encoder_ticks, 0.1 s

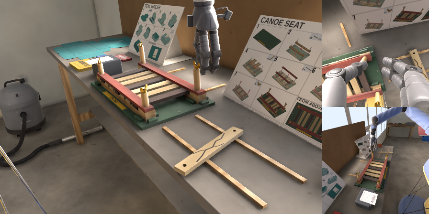R joints 127 37 -131 103 -68 24 -100, 778 -285 974, 1 0 -100, -34 -94 0, 39, tips 0 -33 177, 15 29 178, -15 28 178. Torso joints 593. Base. Camera 256 -957 1244, 42 80 -43, 86 -50 -8
3497,2474,561,3225,1277,2317,914,39,0,-33,177,15,29,178,-15,28,178,593,0,0,2048

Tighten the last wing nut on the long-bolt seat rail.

3488,2482,587,3252,1257,2306,838,34,0,-28,176,15,30,178,-15,29,178,593,0,0,2048
